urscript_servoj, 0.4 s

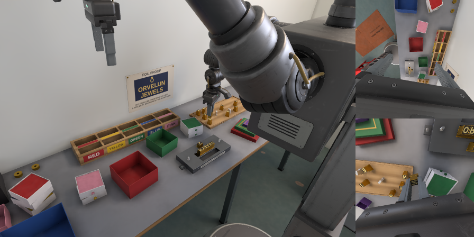R joints 91 14 -122 102 -61 -6 -19, 474 -148 112, 2 -5 -100, -25 97 -5, 17. L joints 157 40 -144 104 -79 44 -151, 447 401 527, 0 0 -100, 96 -27 0, 110. Torso joints 844. Base. Camera -70 665 703, 57 -60 -55, -70 -71 4
servoj([1.5918, 0.2530, -2.1337, 1.7794, -1.0668, -0.1093, -0.3233]) # right
rq_move(216) # right
servoj([2.7484, 0.6916, -2.5062, 1.8197, -1.3784, 0.7751, -2.6298]) # left
rq_move(0) # left
set_torso([0.844])
set_base([0.000, 0.000, 0.0000])

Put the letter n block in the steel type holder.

servoj([1.6022, -0.0876, -2.1376, 1.8164, -1.0735, -0.1486, -0.6326]) # right
rq_move(255) # right
servoj([2.7519, 0.6890, -2.5066, 1.8168, -1.3814, 0.7794, -2.6334]) # left
set_torso([0.842])
set_base([0.000, 0.000, -0.0001])
